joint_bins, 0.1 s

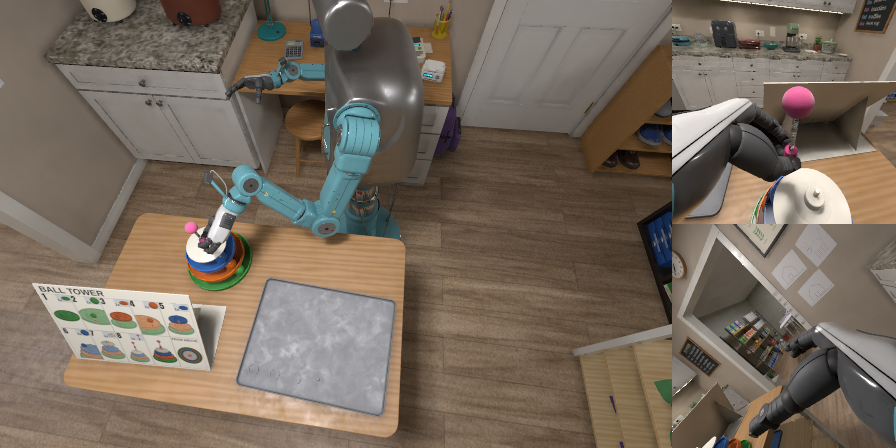R joints -12 27 -2 127 71 -22 46, 428 -157 236, 34 94 0, 94 -34 3, 96, tips 15 -12 123, 21 106 124, 4 106 125. L joints 20 13 6 128 -23 -99 87, 487 410 234, 70 1 -71, 1 -100 0, 11, tips 16 -32 124, 21 -58 125, 4 -57 126. Torso joints 389. Base. Camera 100 835 1075, 1 -48 -88, -100 4 -4

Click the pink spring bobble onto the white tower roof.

128 128 128 128 128 128 128 255 128 128 128 128 128 128 128 128 128 129 129 120 122 127 131 135 0 128 128 128 128 128 128 128 128 128 128 128 128 128
